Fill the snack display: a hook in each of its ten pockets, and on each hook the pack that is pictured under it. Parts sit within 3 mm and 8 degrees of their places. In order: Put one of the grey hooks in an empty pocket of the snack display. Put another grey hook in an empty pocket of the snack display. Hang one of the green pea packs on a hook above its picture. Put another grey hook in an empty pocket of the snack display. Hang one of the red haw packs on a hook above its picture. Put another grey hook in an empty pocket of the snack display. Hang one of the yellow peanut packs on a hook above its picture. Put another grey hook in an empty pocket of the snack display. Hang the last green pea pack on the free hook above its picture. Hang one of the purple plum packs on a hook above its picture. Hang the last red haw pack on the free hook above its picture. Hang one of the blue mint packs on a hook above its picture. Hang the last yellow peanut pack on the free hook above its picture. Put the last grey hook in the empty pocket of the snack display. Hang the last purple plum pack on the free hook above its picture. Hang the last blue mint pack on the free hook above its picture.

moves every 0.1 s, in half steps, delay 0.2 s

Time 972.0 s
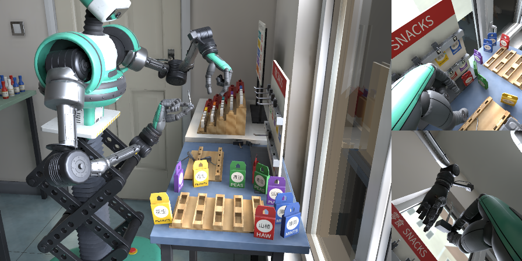C519 R495581550596476485482407531000t516537625i517551626m506545562r490543556l478542551e413606475 L517570560482595474412496548018t515476624i515430625m506457574r490460566l479461560e478570650

R546500503551524508500t502514496
R546500503548522509500
R546500503545520507500
R539498501539518507500
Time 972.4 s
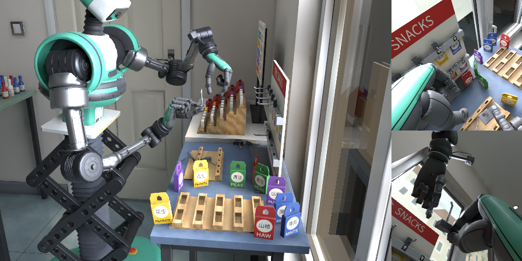C519 R504582550592491463489401499000t516537625i517552626m506545562r490543556l478542551e416612496 L517570560482595474412496548018t515476624i515430625m506457574r490460566l479461560e478570650

R533498500530514505500
R521498501519510503500
R510500500511504501500
Re506500501
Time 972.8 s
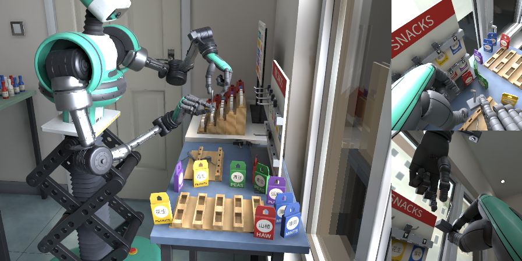C519 R511582549588503453491403478000t516538625i517552626m506545562r490543556l478542551e419613510 L517570560482595474412496548018t515476624i515430625m506457574r490460566l479461560e478570650

hold
hold
L499508496500494502500
L498520492499486502500
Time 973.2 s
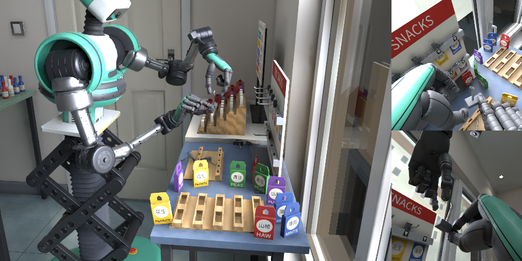C519 R512583549588504453492403476000t516538625i517552626m506545562r490543556l478542551e420613510 L517570560482595474412496548018t515476624i515430625m506457574r490460566l479461560e478570650

L498526490499482504500
L496528491499484504500
L493534487499490504500
L493538487
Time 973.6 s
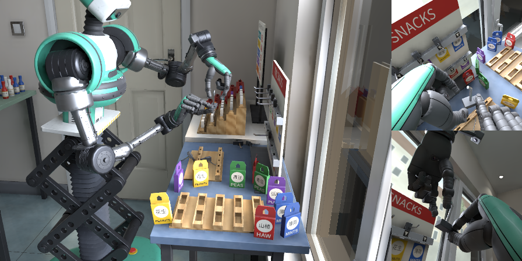C519 R512583549588504453492403476000t516538625i517552626m506545562r490543556l478542551e420613510 L517574558482594472408494539018t515476624i515430625m506457574r490460566l479461560e478572649

L494526491
L497510497
hold
hold
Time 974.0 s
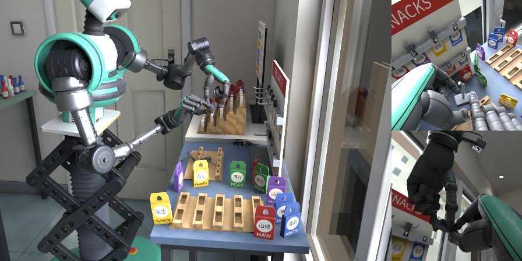C519 R512583549588504453492403477000t516538625i517553626m506545562r490543556l478542551e420613510 L516580556481594471407493537018t515476624i515430625m506457574r490460566l479461560e476575649

Lt500495500i500504500
Rt501513495i501492497 Lt499490500i500510500
Lt499489500i500511500
Lt500499500i500501500
Lt501496498i501505498m500500499r500500499l500499499
Lt502490496i502510496m500500497r500500497l501500497
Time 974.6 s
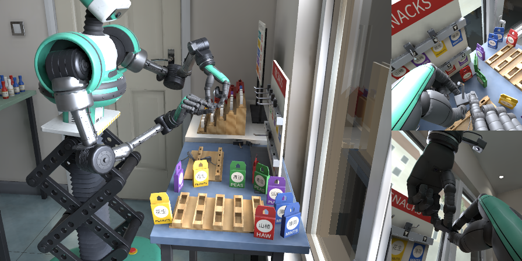C519 R512583549588504453492403477000t516537625i517552626m506545562r490543556l478542551e420613510 L516580556481594471407493537007t514469625i515437626m506457574r490460566l479461560e476575649

Lt502487496i502512496l501499497
Lm500500497r500500497
Lt501488497i502512497m500500497r500500497l501500497
Lm500500497r500500497l500500498
